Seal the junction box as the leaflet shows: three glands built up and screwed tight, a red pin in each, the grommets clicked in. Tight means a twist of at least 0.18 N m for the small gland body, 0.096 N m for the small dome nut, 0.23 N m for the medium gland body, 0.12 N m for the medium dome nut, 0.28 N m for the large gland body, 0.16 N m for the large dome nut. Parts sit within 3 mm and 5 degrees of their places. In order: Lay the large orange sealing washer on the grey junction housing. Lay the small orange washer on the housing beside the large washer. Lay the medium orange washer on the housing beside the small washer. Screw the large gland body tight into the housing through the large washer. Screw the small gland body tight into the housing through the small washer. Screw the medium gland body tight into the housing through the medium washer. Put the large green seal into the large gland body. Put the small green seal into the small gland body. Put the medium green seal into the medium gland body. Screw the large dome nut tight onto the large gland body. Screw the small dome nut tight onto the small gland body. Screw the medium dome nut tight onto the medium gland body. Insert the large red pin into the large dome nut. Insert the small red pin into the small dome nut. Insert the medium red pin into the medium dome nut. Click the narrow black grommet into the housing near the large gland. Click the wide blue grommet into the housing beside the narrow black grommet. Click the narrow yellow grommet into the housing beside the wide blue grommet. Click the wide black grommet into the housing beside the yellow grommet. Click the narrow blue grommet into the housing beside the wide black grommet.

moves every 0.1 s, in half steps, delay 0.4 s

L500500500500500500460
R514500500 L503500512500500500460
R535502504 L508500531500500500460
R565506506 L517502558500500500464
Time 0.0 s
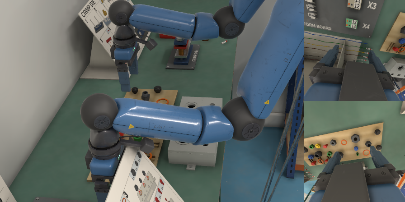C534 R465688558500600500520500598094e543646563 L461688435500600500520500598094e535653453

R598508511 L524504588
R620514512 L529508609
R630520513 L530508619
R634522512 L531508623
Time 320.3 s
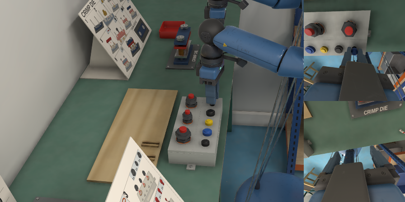C534 R542686615500600500521500598094e618652618 L528701544500600500540500592021e596651502

L500510502
L500510500
L500508498
L500510500
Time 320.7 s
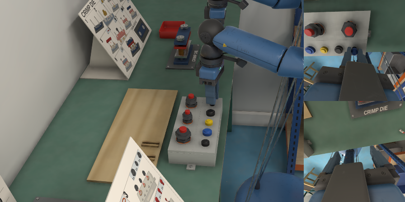C534 R542686615500600500521500598094e618652618 L528702544500600500540500592021e595651502

L500510500
L500506500
hold
hold
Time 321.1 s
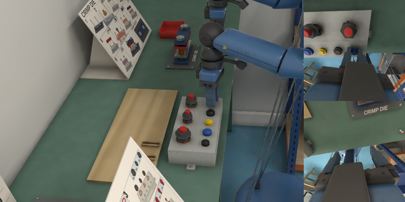C534 R542686615500600500521500598094e618652618 L528704544500600500540500592021e596651502

L500500500
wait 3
L500500500500500500514
L500500500500500500510
hold
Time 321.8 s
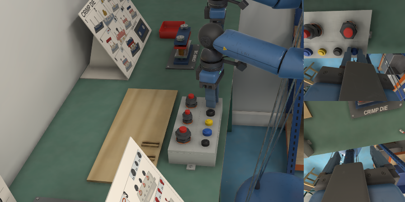C534 R542686615500600500521500598094e618652618 L528705544500600500540500592021e596651502

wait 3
L500496500
L500486500
L500474502
L500456502500498500500
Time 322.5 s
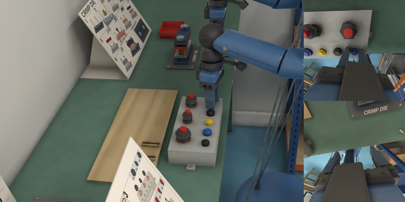C534 R542686615500600500521500598094e618652618 L528705544500600500540500592031e596651502

L484444504500496500500
L451444510500494500500
L421452516500492500500
L404468520500490500500
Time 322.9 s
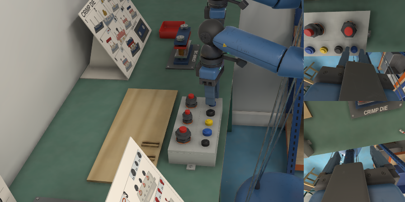C534 R542686615500600500521500598094e618652618 L528699544500600500540500592031e595651502

L400480522500490500500
L414486519498492500500
L437490512498494500500
L461492507
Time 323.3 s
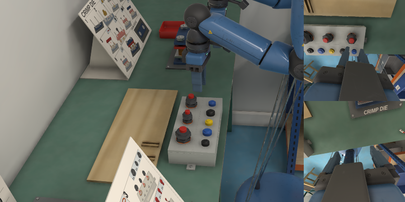C534 R542686615500600500521500598094e618652618 L513689547500600500534500594031e580653511

L478494505500498502500
L490498503
hold
hold
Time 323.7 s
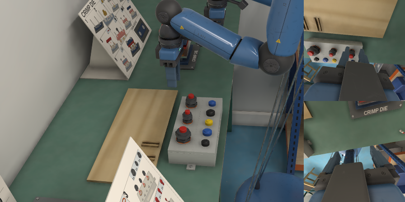C534 R541686616500600500521500598094e618652618 L498686550501600500530500596031e566652518

hold
hold
hold
hold
hold
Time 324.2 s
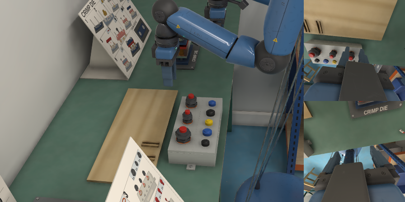C534 R542686615500600500521500598094e618652618 L496686551500600500529500596031e565652518

hold
hold
hold
hold
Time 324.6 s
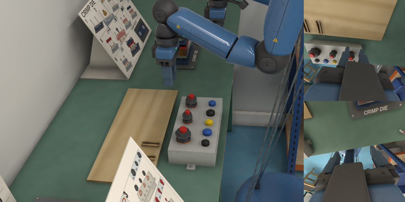C534 R542686615500600500521500598094e618652618 L496686551500600500529500596031e565652518

hold
hold
hold
hold
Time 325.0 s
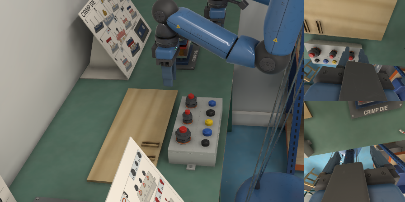C534 R542686615500600500521500598094e618652618 L496686551500600500529500596031e565652518

done
